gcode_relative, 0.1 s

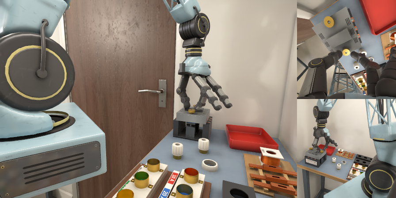R 559 32 141, 0 -3 -100, 4 -100 3, 24, tips 0 -25 176, 30 124 157, 0 23 178, -30 125 157. Camera 88 -397 264, 53 83 -17, 84 -54 0

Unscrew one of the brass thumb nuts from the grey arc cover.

G91 G1 X0.6 Y-0.2 Z-1.4 A0.0 B0.0 C-9.0 S23.7
